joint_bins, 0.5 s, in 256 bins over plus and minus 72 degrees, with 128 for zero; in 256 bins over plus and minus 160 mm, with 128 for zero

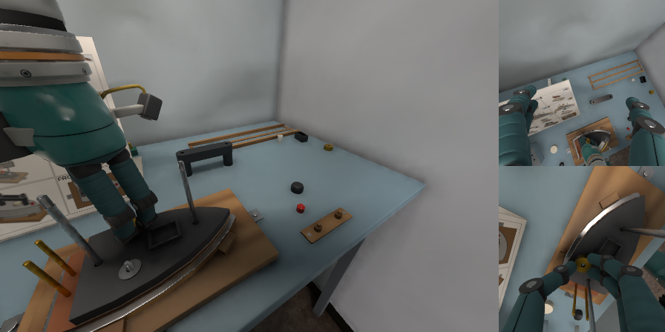R joints 130 10 -115 91 -56 47 33, 351 118 68, 0 0 -100, -60 -80 0, 14, tips 0 -16 146, 12 16 147, -12 15 147. L joints 116 69 -68 99 -88 88 -32, 539 182 403, 50 -6 -86, -1 -100 6, 126, tips 0 75 145, 12 -74 147, -12 -74 147. Torso joints 473. Base. Head -8 32. Camera 197 -13 227, 84 -12 -53, -14 -99 0

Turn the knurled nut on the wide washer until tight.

133 126 122 128 137 123 166 0 128 129 127 128 128 128 128 128 128 128 128 128 128 128 128 128 255 128 128 128 128 128 128 128 128 128 128 128 128 128 128 128
